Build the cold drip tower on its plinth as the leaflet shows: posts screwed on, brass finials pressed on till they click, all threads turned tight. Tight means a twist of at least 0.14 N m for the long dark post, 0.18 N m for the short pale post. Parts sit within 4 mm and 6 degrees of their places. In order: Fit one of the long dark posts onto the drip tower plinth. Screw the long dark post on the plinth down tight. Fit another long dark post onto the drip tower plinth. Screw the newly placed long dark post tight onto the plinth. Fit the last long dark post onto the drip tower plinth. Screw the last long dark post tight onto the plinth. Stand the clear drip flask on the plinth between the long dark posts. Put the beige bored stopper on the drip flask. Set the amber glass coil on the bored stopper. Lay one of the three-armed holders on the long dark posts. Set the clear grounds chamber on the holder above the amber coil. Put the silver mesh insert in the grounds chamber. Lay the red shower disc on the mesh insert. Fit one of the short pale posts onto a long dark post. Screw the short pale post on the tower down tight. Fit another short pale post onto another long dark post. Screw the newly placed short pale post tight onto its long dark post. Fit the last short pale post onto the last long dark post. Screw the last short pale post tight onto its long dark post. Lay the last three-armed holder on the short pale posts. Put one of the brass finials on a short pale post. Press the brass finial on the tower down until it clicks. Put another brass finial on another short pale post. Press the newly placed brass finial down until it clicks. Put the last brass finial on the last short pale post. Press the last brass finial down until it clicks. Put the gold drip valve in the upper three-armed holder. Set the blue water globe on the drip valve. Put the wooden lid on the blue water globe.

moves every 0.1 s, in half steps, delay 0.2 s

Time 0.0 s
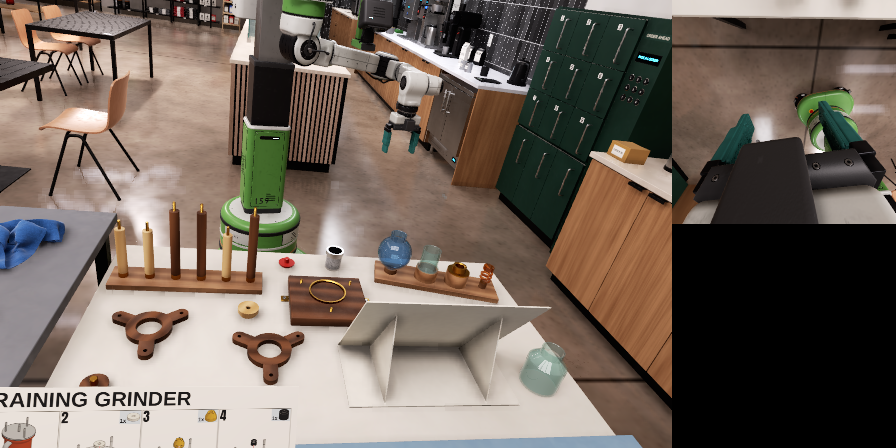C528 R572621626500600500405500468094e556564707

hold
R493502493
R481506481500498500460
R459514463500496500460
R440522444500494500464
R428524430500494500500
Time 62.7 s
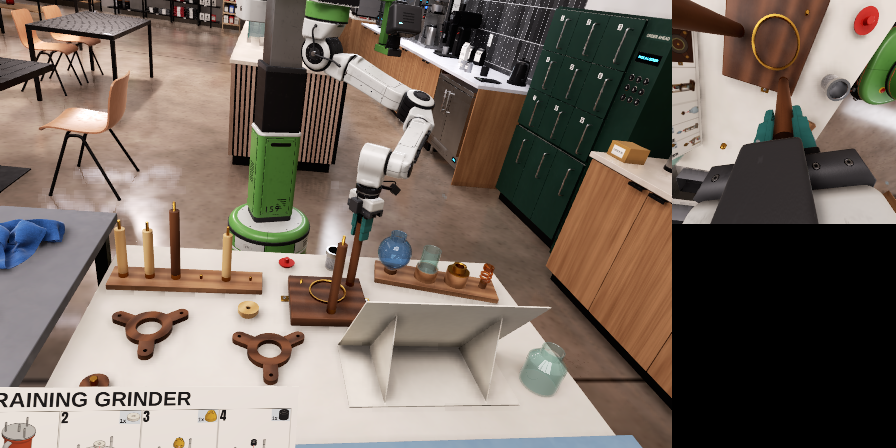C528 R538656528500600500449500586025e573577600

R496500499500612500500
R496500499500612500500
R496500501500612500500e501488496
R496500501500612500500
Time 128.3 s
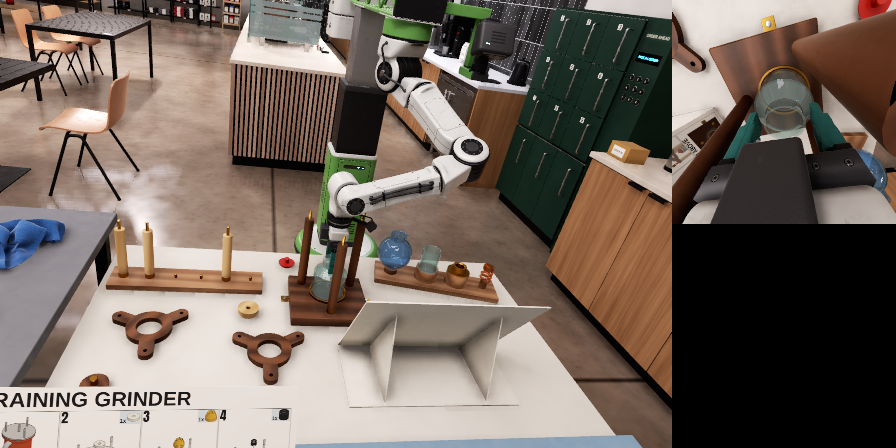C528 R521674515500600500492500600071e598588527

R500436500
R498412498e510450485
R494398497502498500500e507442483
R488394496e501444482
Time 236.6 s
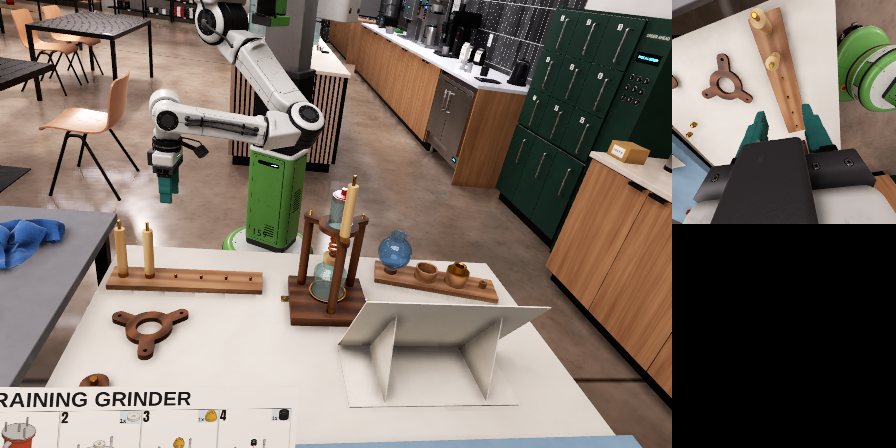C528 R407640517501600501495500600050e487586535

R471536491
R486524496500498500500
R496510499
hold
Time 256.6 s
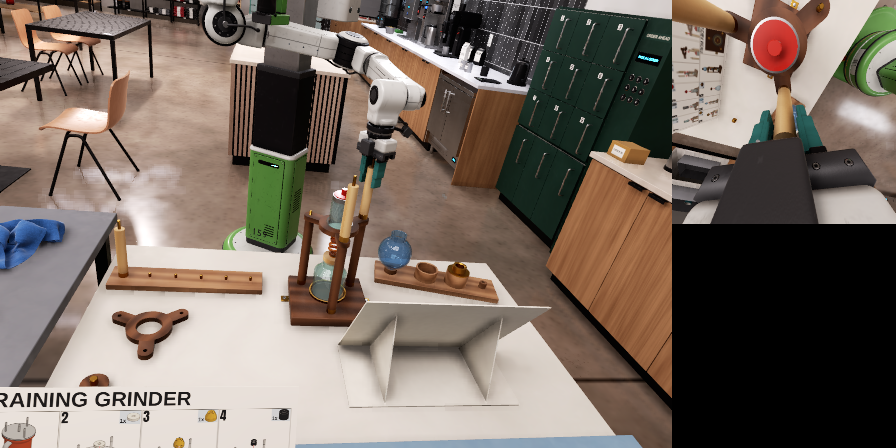C528 R538615528500600500428500569035e516543606

R500500500500388500500
R500500500500390500500e498510502
R500500500500390500500
R500500500500388500500e500502498
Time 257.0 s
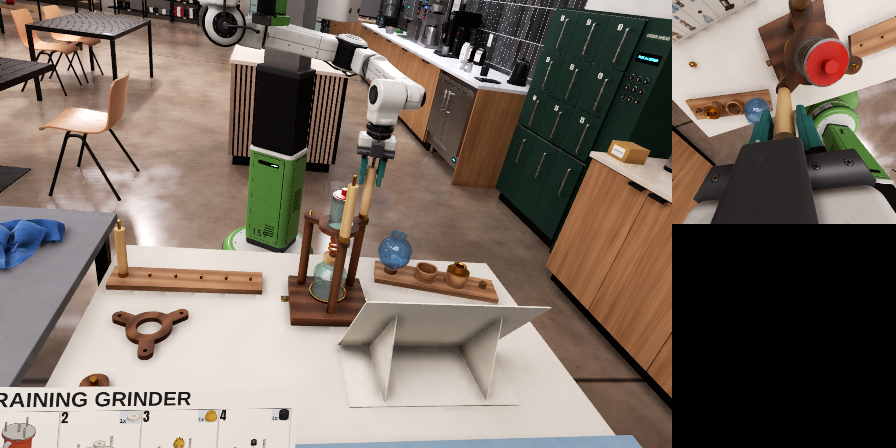C528 R538615528501600500400501494035e516545607

R500500502500388500500
R500498500500390500500
R498498500500390500500e498510502
R498498500500388500500
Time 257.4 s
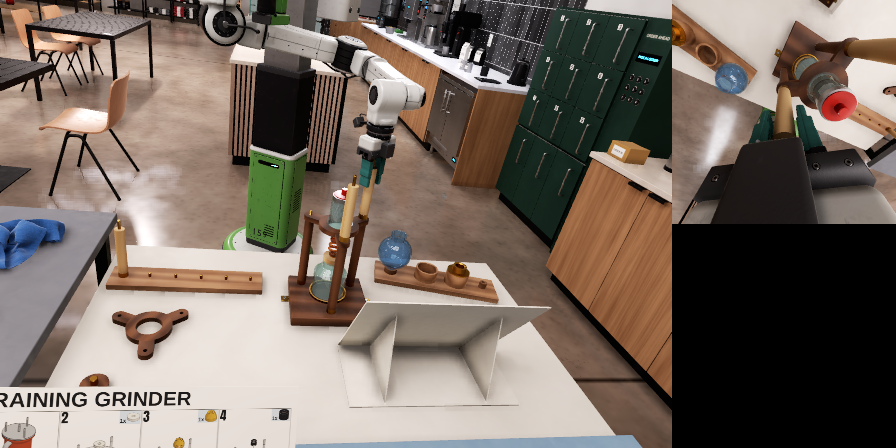C528 R538615528501600500437501422035e516546607

R500500502500388500500e497510504
R500500500498390500500
R500498500498390500500e498510502
R500500500500388500500
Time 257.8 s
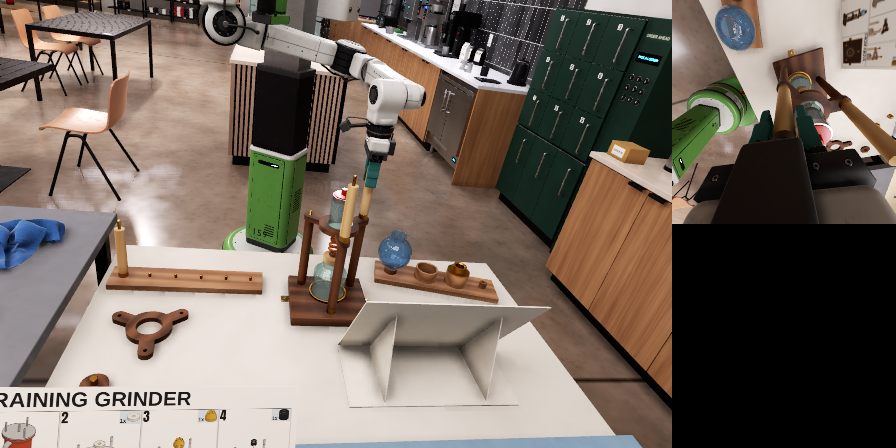C528 R538615528500600501514501401035e515549607

R500500500500388500500e498510500
R500500500500396500500
R500498500500436500500
R498500500500476500500
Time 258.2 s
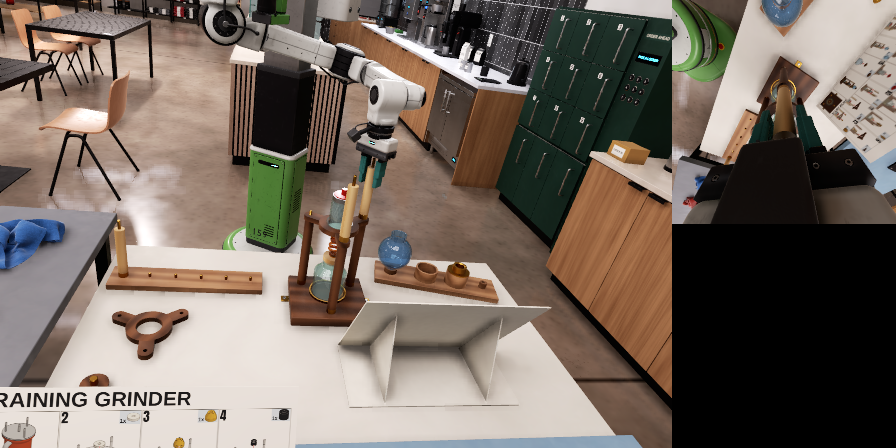C528 R538615528500600501582500443035e515552607

hold
R500500500500500500465
hold
hold
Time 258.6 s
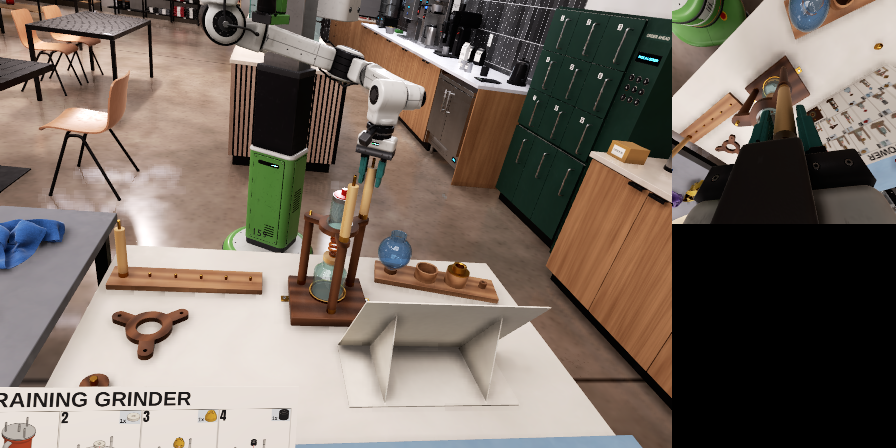C528 R538615528500600501595500470035e514553606

hold
hold
hold
hold
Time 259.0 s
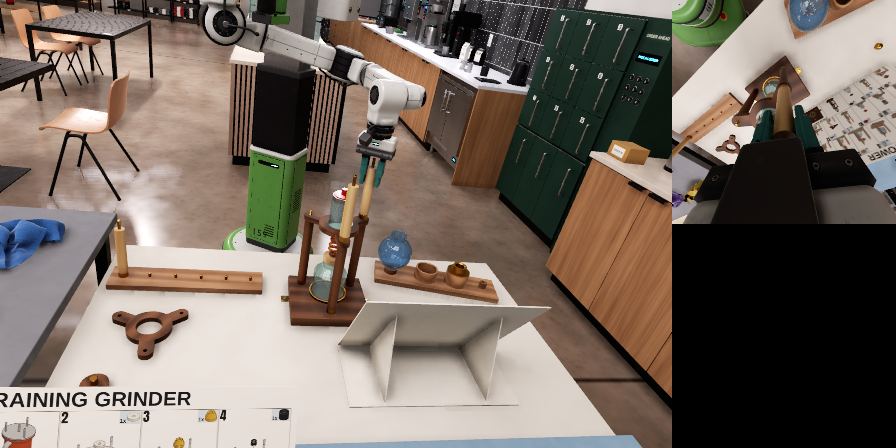C528 R538615528500600501595500469026e514553606

hold
R500498502500546500500e502490502
R500498502500592500500
R500498500500610500500e504480499
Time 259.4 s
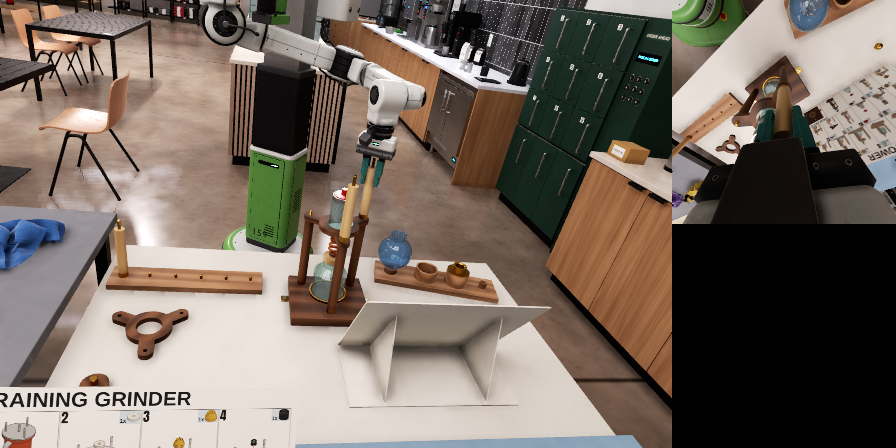C528 R538615528500600501594500466025e514553606

R500498500500610500500
R500498500500612500500
R500498500500612500500e502488500
R500498500500612500500
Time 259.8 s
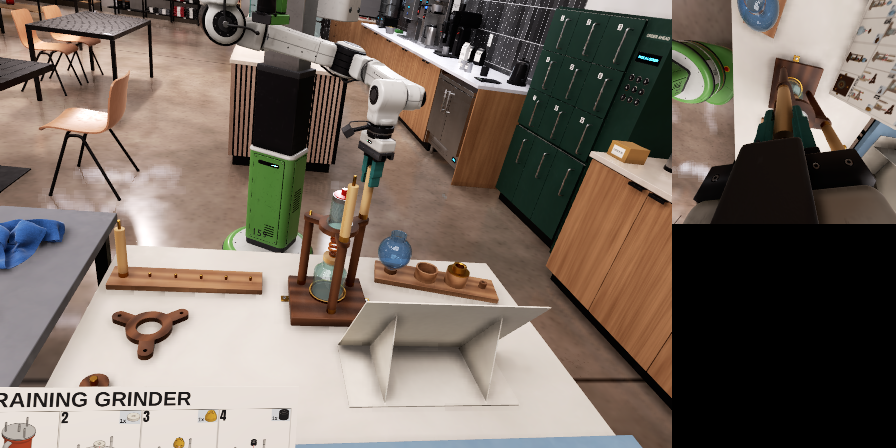C528 R538615528500600500541500409025e515550607

R500498500500610500500e502488498
R500498500500610500500
R500498500500612500500e502486498
R500498500500612500500
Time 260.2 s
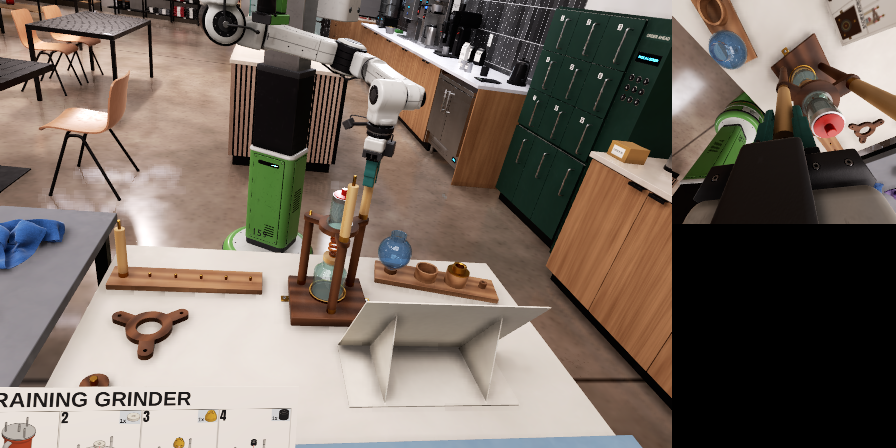C528 R538615528500600500460500408025e515548607

R500498498500612500500
R500498498500612500500e503488496
R498498498500610500500
R498498498500610500500
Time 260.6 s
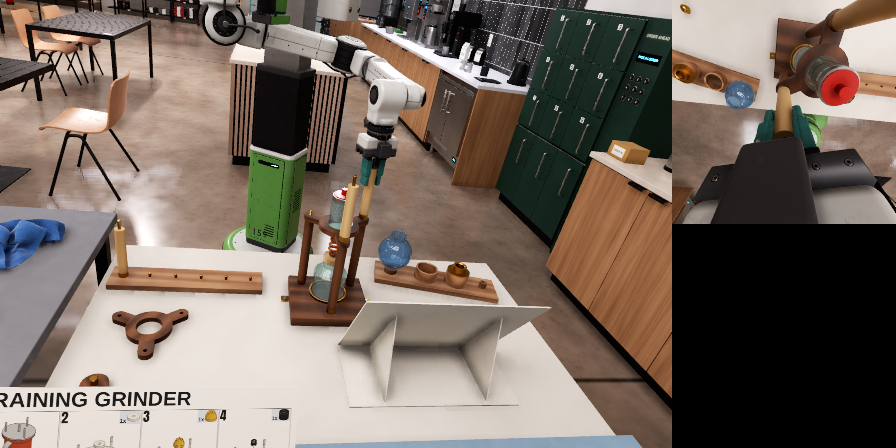C528 R538615528500600500405500467025e515546607

R498498498500612500500e500492502
R498498498500612500500
R498498498500612500500e503488496
R498498500500612500500
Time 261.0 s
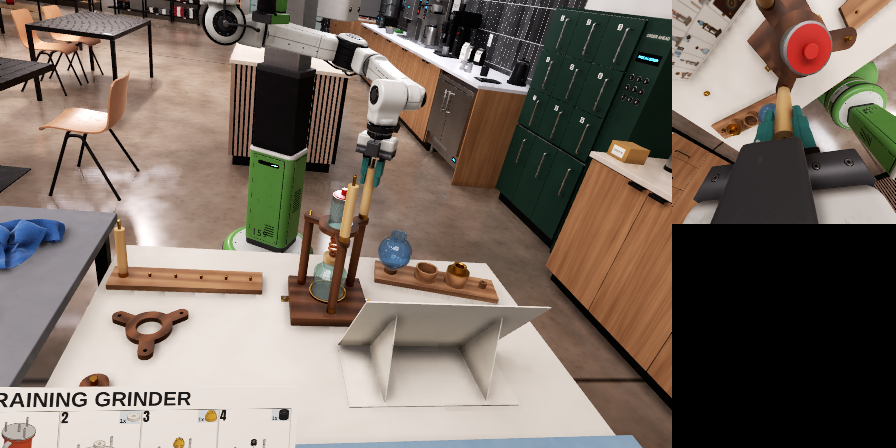C528 R538615528500600500412500547025e516544607

R498498500500612500500
R498498500500610500500e500496502
R498500500500610500500
R498500500500612500500e500494500
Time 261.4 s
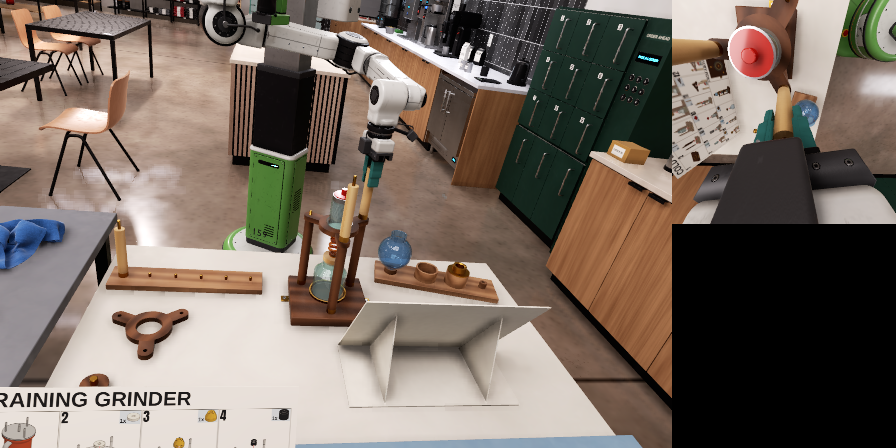C528 R538615528500600500475500597025e516543606

R498500500500604500510
R498498500500566500500
hold
hold
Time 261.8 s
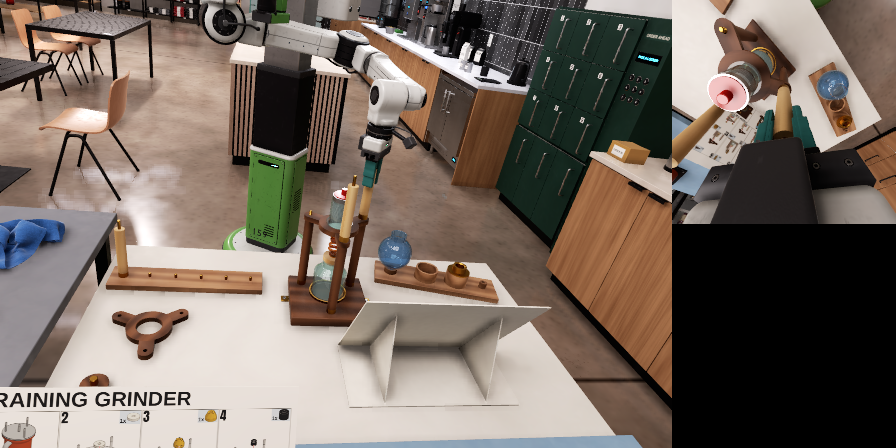C528 R538615528500600500548500588025e516542606

R500500500500500500500
hold
R500500500500492500500
R500498502500454500500e499498504
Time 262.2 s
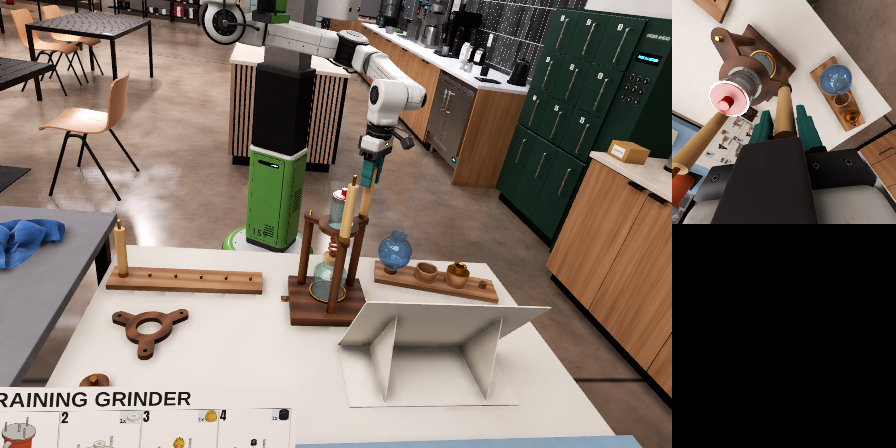C528 R538615528500600500553500585035e516542606

R500498502500412500500
R500500500500392500500e500500502
R498500500500390500500
R500498500500390500500e500502502
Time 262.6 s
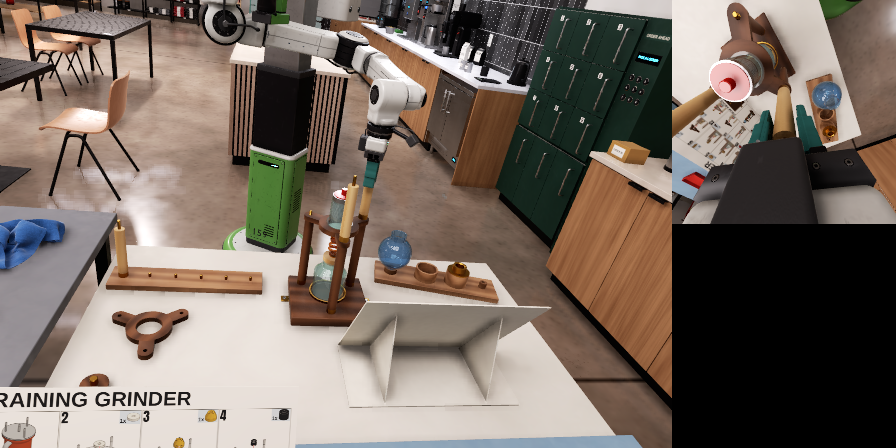C528 R538615528499600500512500599035e516543606

R500498500500388500500
R500500500500388500500e500502500
R500500500500390500500
R500500500500390500500
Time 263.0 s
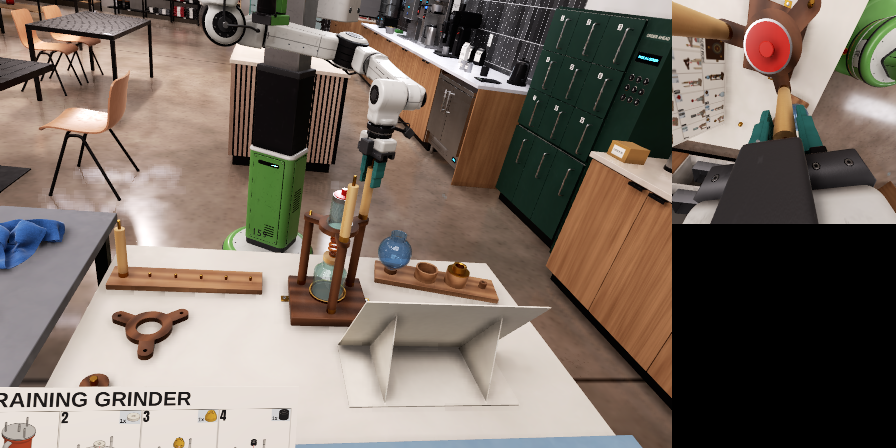C528 R538615528500600500435500576035e516543606

R500500500500388500500e500504498
R500500500500388500500
R500498500500390500500
R498498502500390500500e498510502
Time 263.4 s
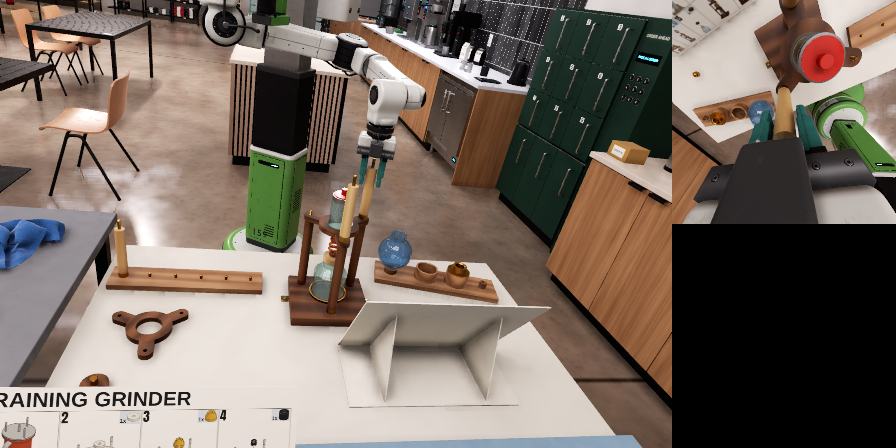C528 R538615528500600500400500504035e516544607

R500500500500388500500
R500500500500388500500e501502496
R500500500500390500500
R500498500500390500500
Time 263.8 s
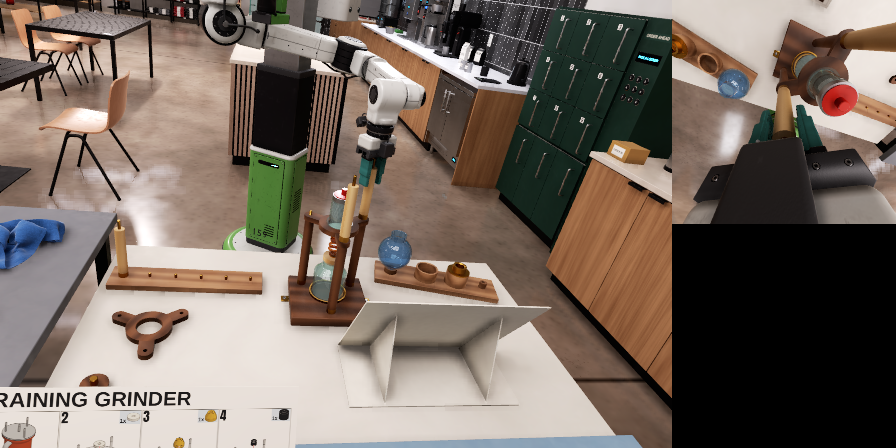C528 R538615528501600500429500429035e515546607

R500500502500388500500e498512502
R500500500500388500500
R498498500500390500500e498510502
R498498500500390500500e497510504
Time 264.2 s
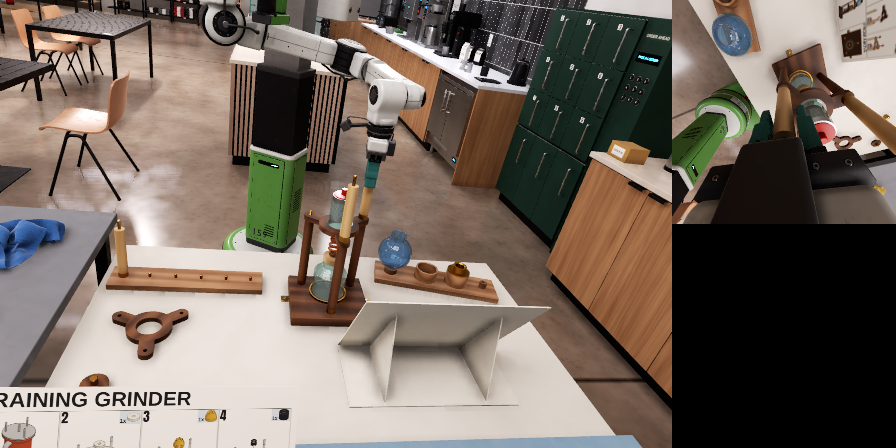C528 R538615528501600501504501400035e515548607

R500498500500388500500e497510504
R500500500500388500500
R500500500500396500500e498510502
R500500500498436500500
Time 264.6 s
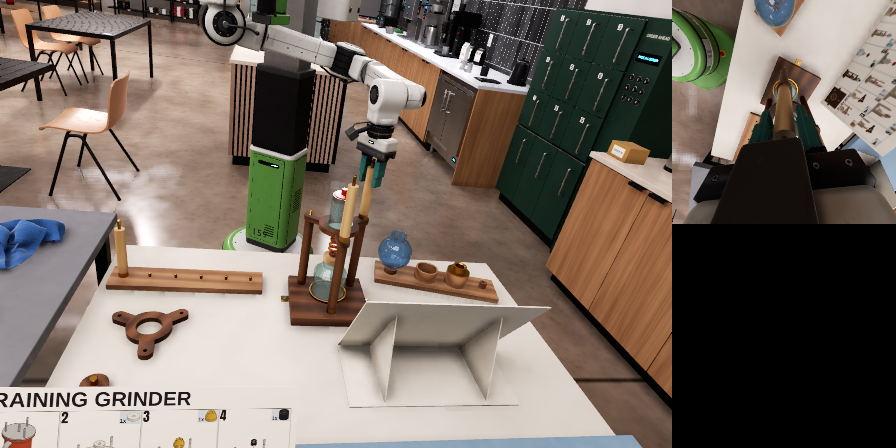C528 R538614528500600501576501435035e515551606

R500500502500476500500
hold
R500500500500500500465
hold
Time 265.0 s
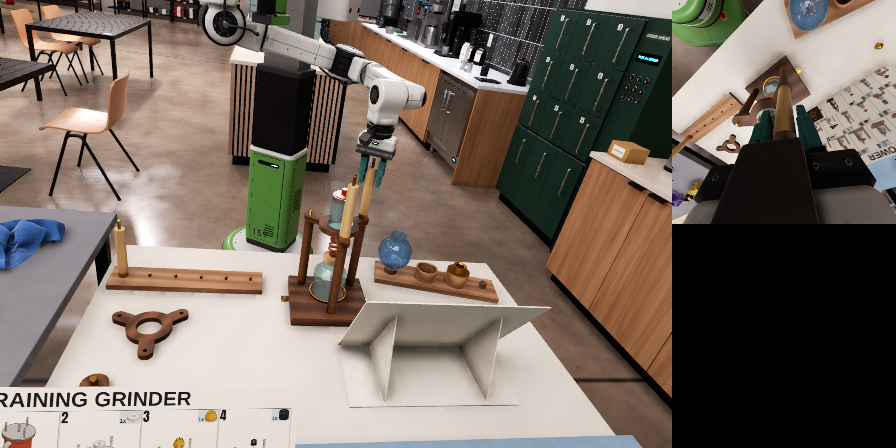C528 R538615528500600501595501470035e515552607

hold
hold
hold
hold
hold
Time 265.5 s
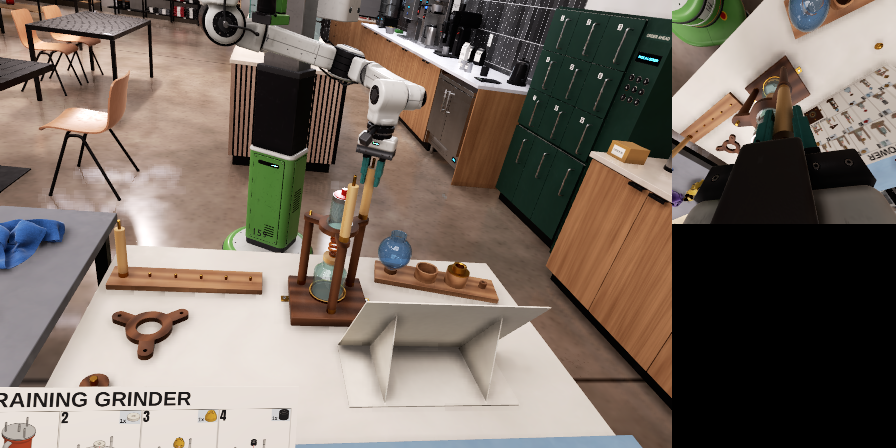C528 R538615528500600500595500469026e515552607

hold
R500498500500546500500
R500498500500590500500e502488500
R500498500500608500500
R500498500500608500500e502486500
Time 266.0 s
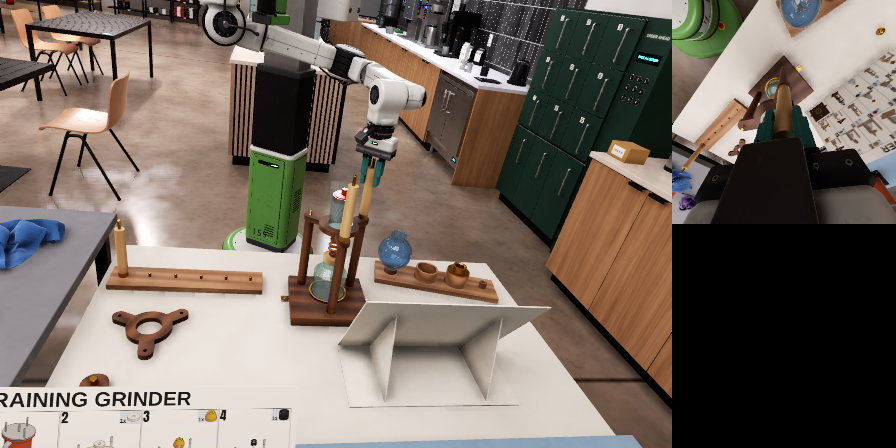C528 R538615528500600500586500449025e515552607

R500498500500610500500
R498500500500610500500e502486502
R498500500500608500500
R500500500500608500500e502488502
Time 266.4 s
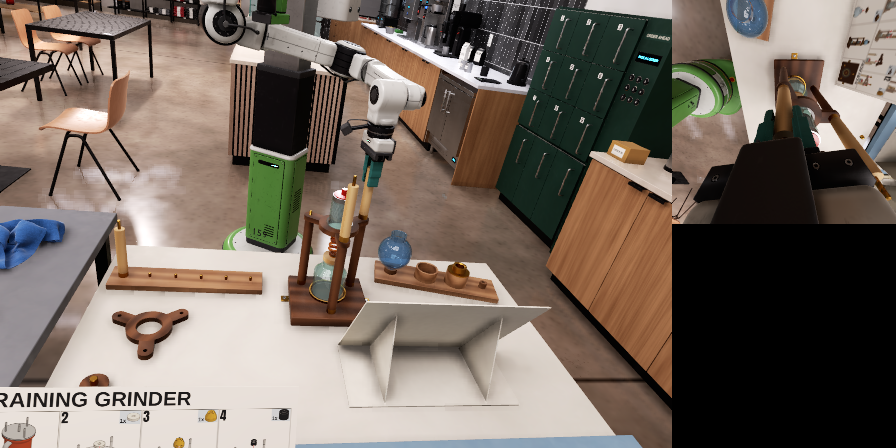C528 R538615528500600500522500403025e515550607

R500500500500610500500
R500500500500610500500e502486500
R500500500500610500500
R500500500500608500500
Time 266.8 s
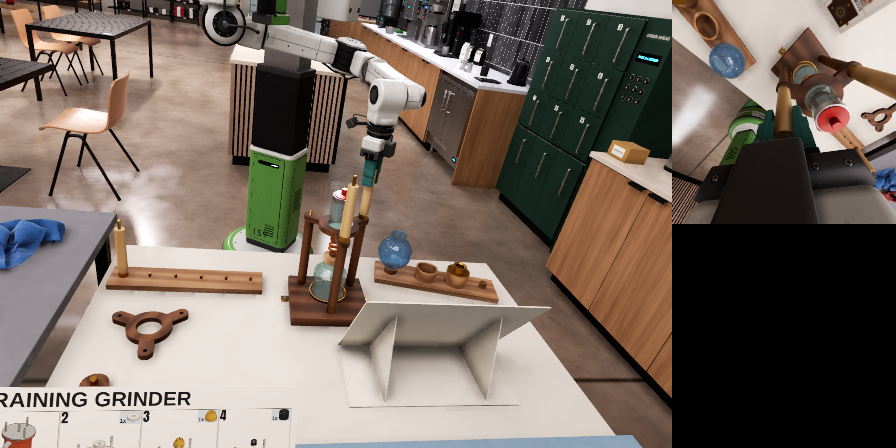C528 R538615528500600500445500417025e515547607

R498500500500608500500e500494502
R498500500500610500500
R500500500500610500500e502488498
R500500500500608500500
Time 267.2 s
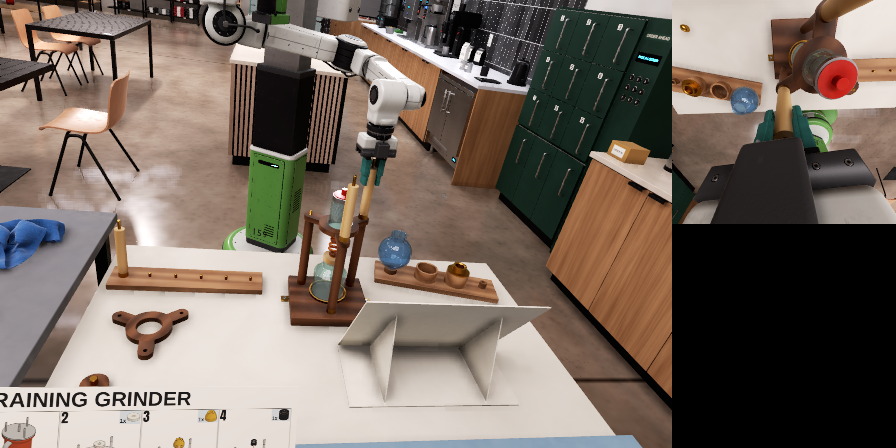C528 R538615528500600500402500482025e516545607

R500500500500608500500
R498500500498610500500e500494502
R498500500498610500500
R498500500500606500500
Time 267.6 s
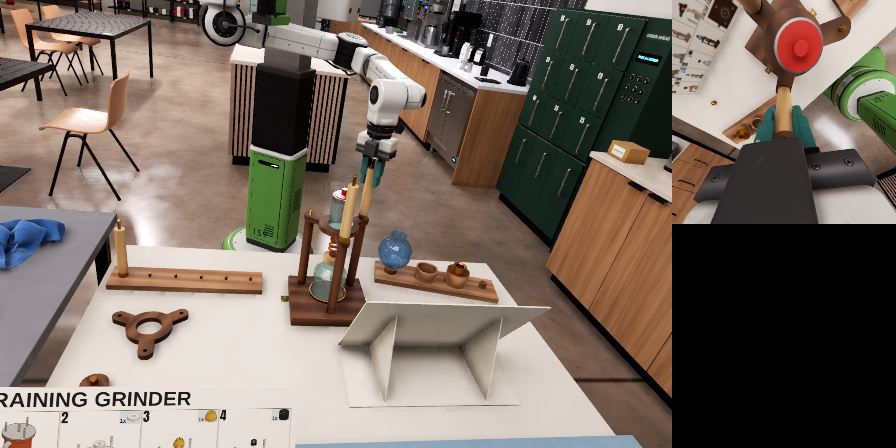C528 R538615528500600500419500559025e516544606

R500500500500590500500
R500500500500572500500e500496502
R498500500500562500500
R500500500498562500500
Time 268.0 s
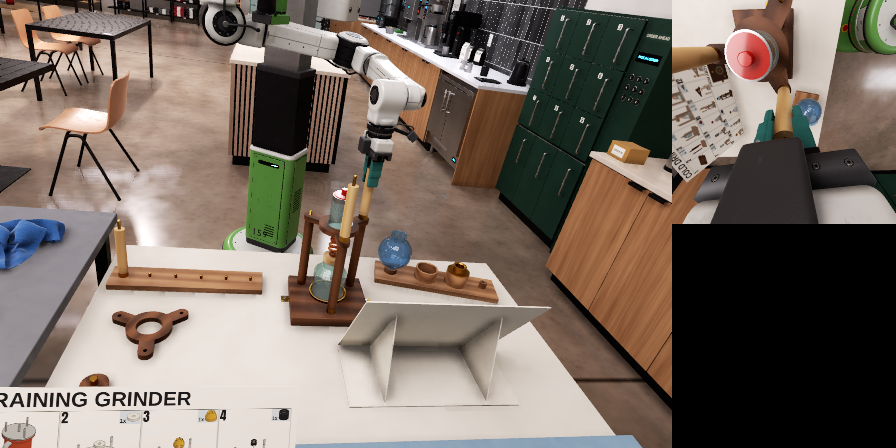C528 R538615528500600500477500597025e516543606

R500498500500562500500e500496502
R500498500500562500500
R500498500500564500500
R500500498500560500500e503492496
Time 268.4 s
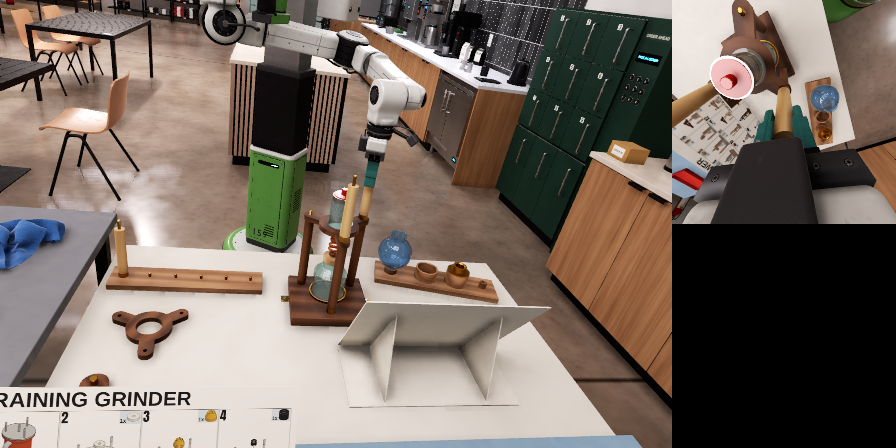C528 R538615528500600500520500598026e516542606

R500500498498538500500
hold
hold
hold
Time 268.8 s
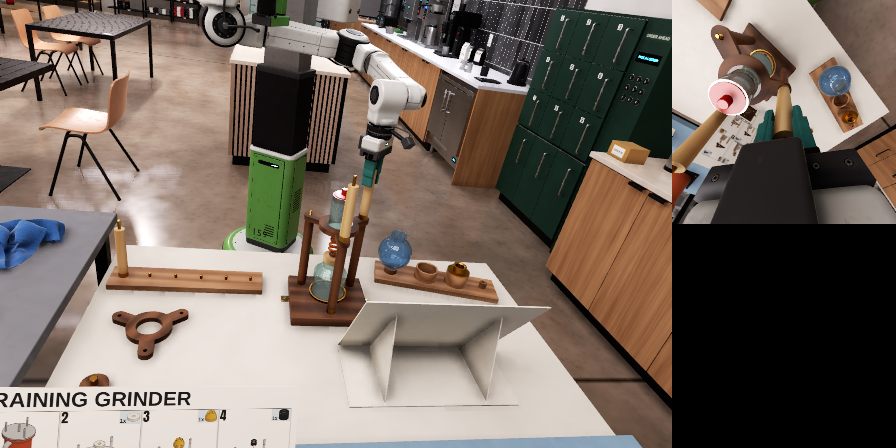C528 R538615528500600500551500586025e516541606

R498500500500502500517
hold
hold
hold
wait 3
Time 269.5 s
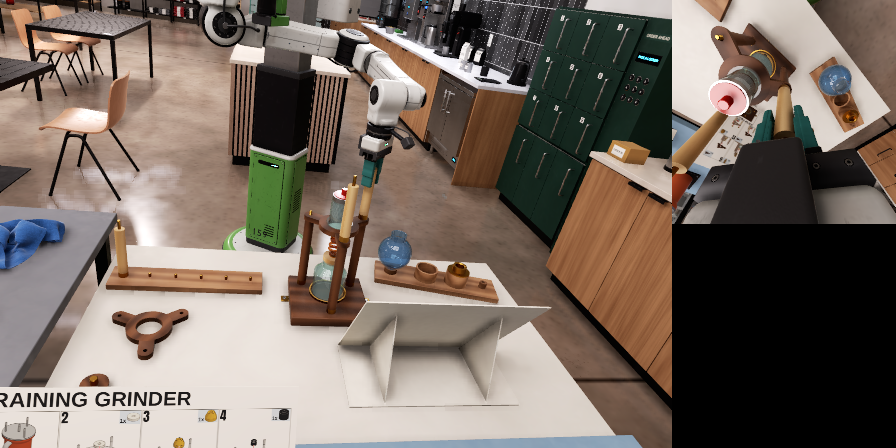C528 R538615528500600500552500586033e516541606

hold
hold
R500482500
R500462500
R500434500
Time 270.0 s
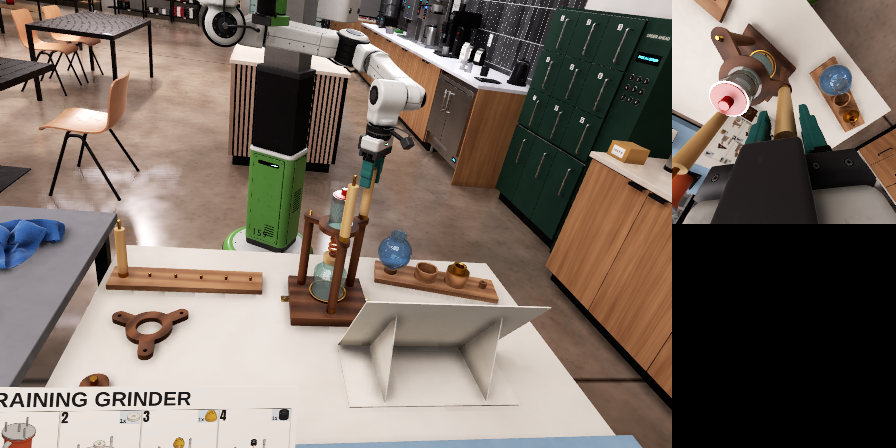C528 R538615528500600500552500585042e516541606

R500414500
R492412501
R480426499500498502508e497452506
R448450494500494502500
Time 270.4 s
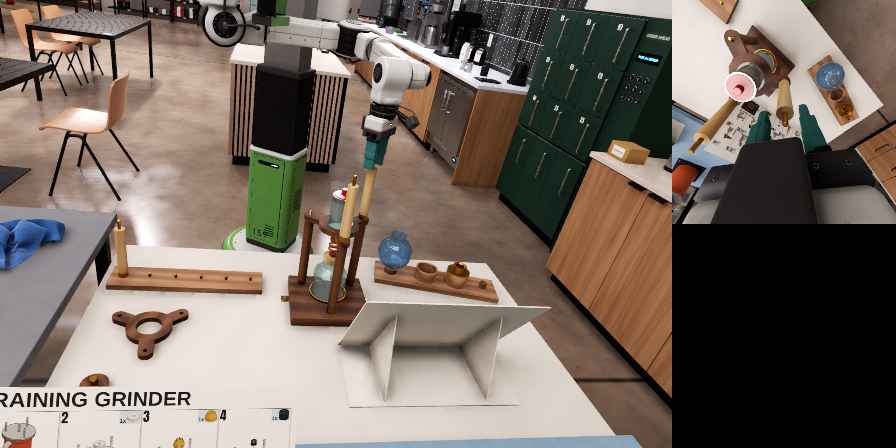C528 R538599528500600500552500585042e516535607

R418470491500490500500
R398490490500488500500
R392502489500486500500e501492494
R390512488500486500500e504498488
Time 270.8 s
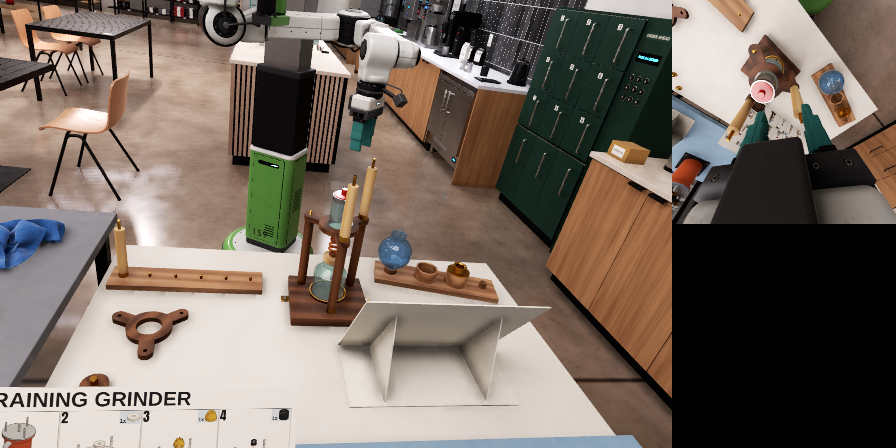C528 R525590526500600500547500588050e516528608

R390516488500488502500e505502479
R390522488500488502500e507508467
R391524486500488502500e509508455
R393526487500486502500
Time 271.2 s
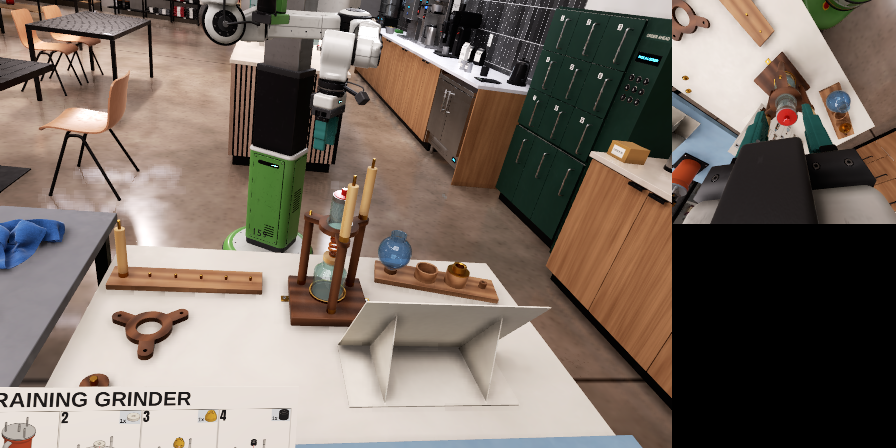C528 R502593524500600499539501592050e516527606

R394528489502486500500
R394530489500488500500
R394530489500488502500
R394532489500486502500e503526407
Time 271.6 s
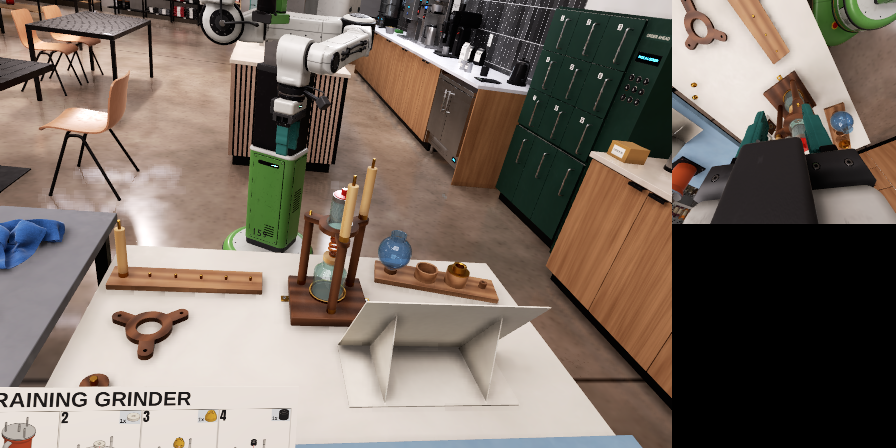C528 R478599521500600500529500596050e518530595

R395534487500486500500
R396536489500488500500
R396536489500488502500
R396538489500488502500
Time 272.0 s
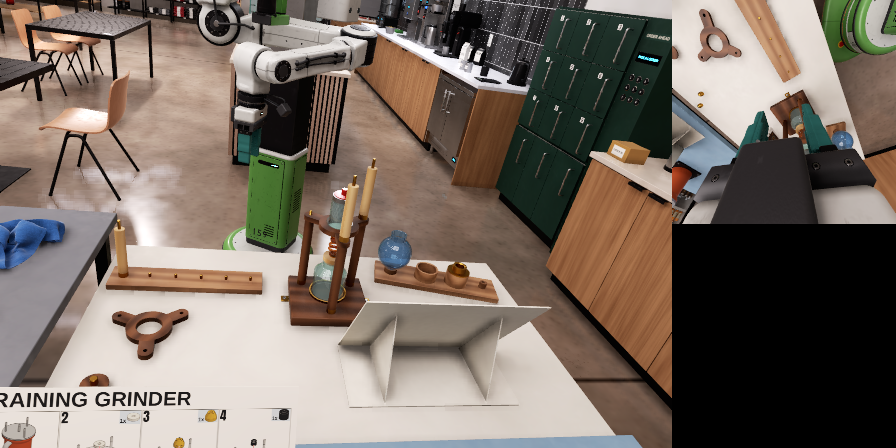C528 R456606519500600500520500598050e519536575

R397540487500488500500
R398542490500488500500
R398542490500486500500
R400542490500486500500
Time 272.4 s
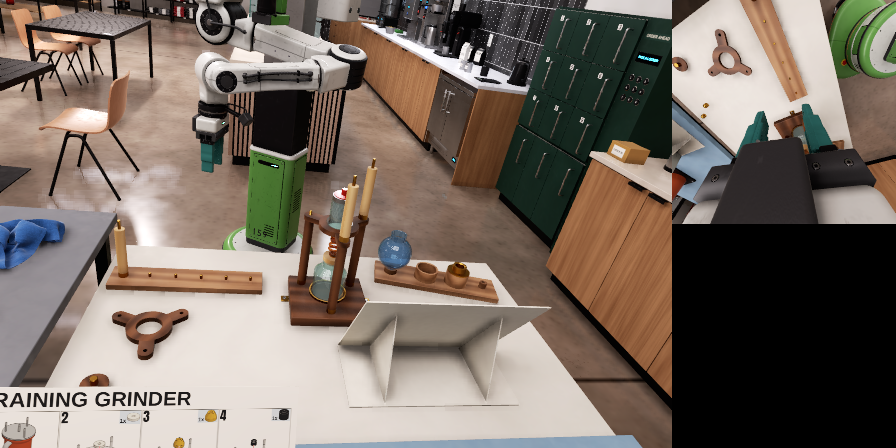C528 R433615517500600500511500599050e512546550

R400546490500488500500
R401548488500488502500
R403550488500488502500
R404552491498488500500e411550439
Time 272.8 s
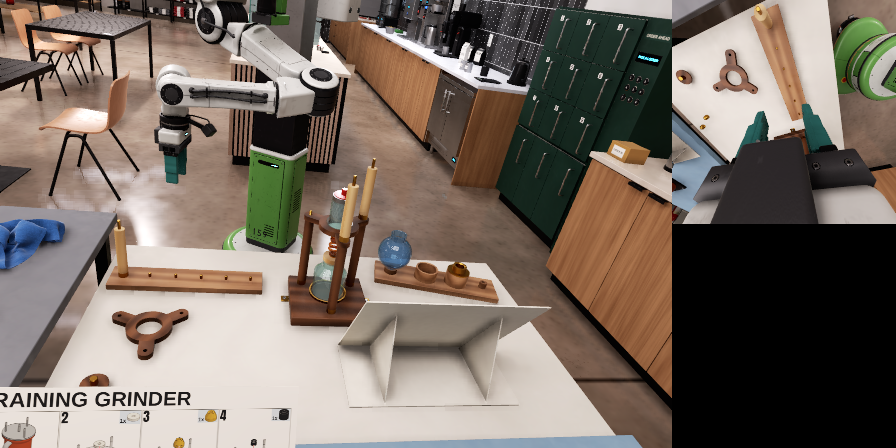C528 R412624515500600500502500600050e496560528

R406556491498490500500
R411560490500490500500
R416564491500490502500
R432562493500492502500
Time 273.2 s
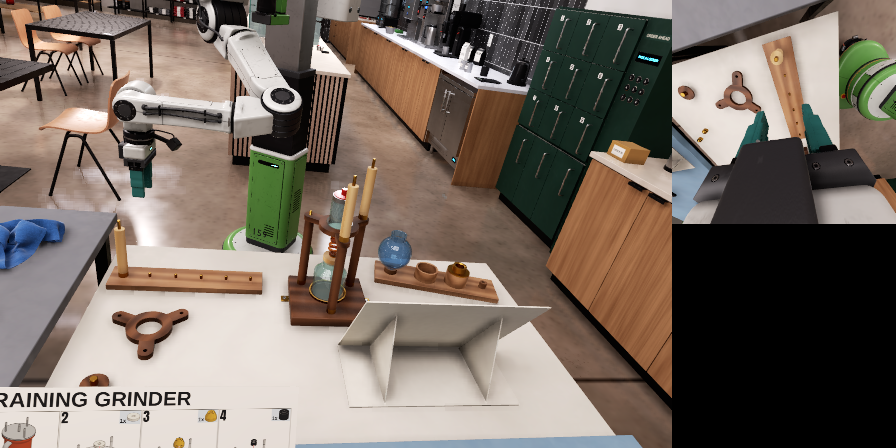C528 R391636513500600500493500600050e476571515

R454556497500494500500
R474542496
R488528498
R498512500498500502500
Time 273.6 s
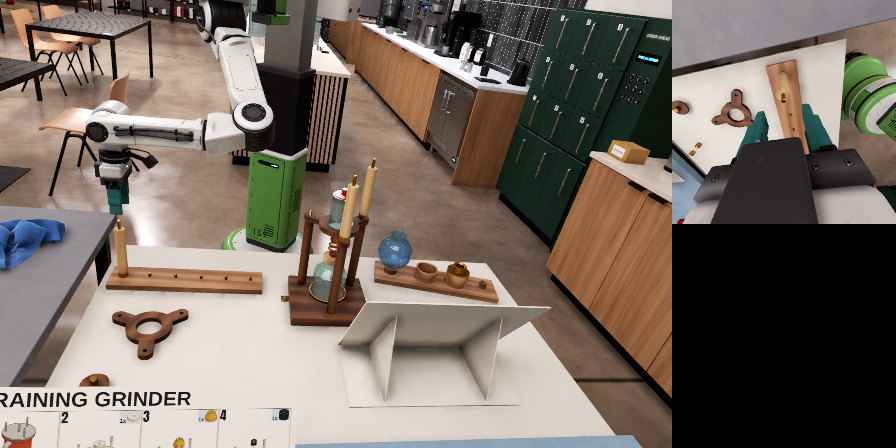C528 R379649511500600500488500599050e462581512

R500502500
hold
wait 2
R500512500
R500526500
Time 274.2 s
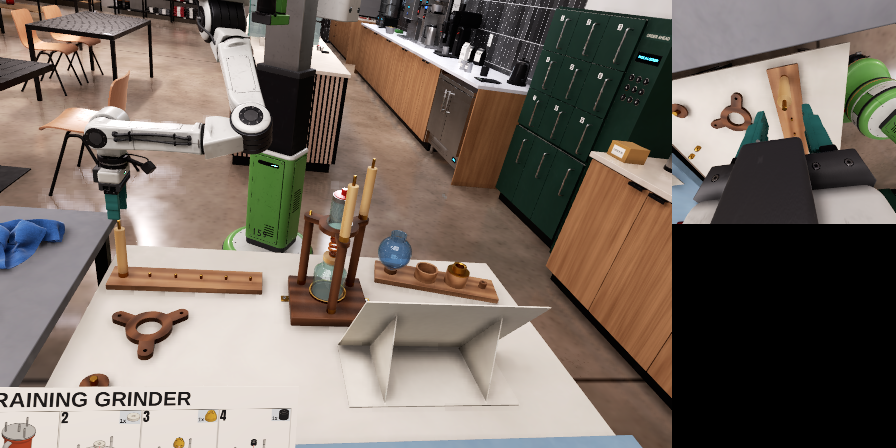C528 R378652511500600499488501599050e460583512

R500542502
R500552500502500500500
R500556500
R502558502
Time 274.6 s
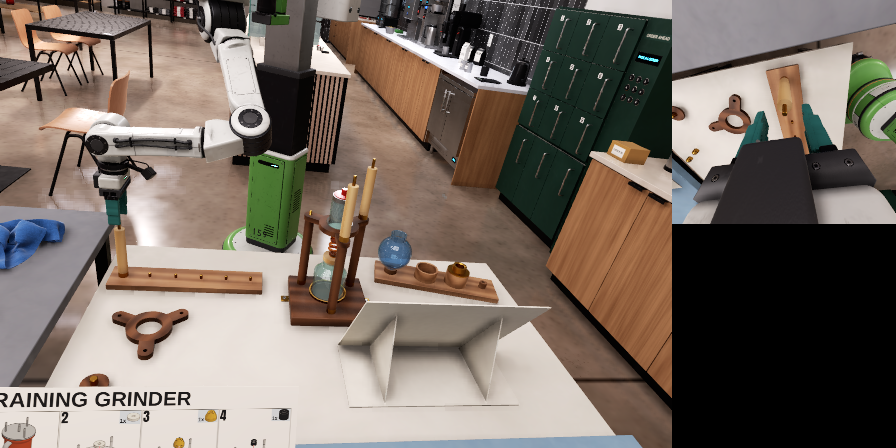C528 R378657511500600499488500599050e460586514

R500554500
R500550500
R500536500
R500522500
